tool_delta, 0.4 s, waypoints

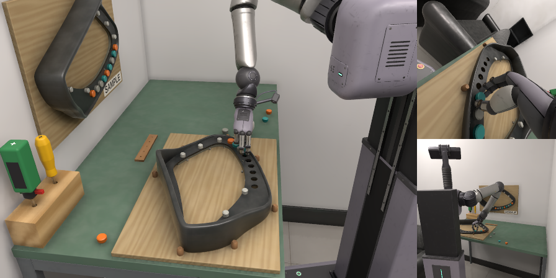R 98 537 894, 0 100 0, -21 0 -98, 15, tips 12 25 105, 20 52 105, 5 52 105, -8 36 47. Base. Camera 583, -1 49 87, 100 1 0

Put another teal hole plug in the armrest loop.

R499501503500500500485t500509498i499496499m500495498r500500500 B500500500
